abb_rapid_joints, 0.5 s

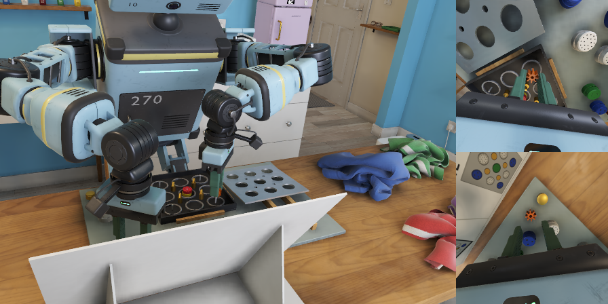R joints 127 27 -101 69 -82 85 -102, 630 -204 66, -2 -1 -100, -60 -80 2, 38. L joints 132 17 -105 99 98 -77 131, 482 30 56, 1 1 -100, 77 -63 1, 23. Torso joints 347. Base. Camera 1213 -309 557, -80 40 -44, 41 91 8
T_ROB_R: MoveAbsJ [127.0,27.3,-101.3,69.1,-81.9,84.8,-102.1], vmax, fine, tool0;
T_ROB_R: g_MoveTo 37.9;
T_ROB_L: MoveAbsJ [132.0,16.6,-105.2,98.8,97.8,-76.8,130.8], vmax, fine, tool0;
T_ROB_L: g_MoveTo 22.6;
Set_torso [346.9];
Set_base [0.0,0.0,0.0];

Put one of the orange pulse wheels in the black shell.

T_ROB_R: MoveAbsJ [127.1,26.8,-102.7,67.0,-81.6,83.6,-101.3], vmax, fine, tool0;
T_ROB_L: MoveAbsJ [131.9,16.7,-105.1,98.8,97.8,-76.7,130.7], vmax, fine, tool0;
T_ROB_L: g_MoveTo 12.4;
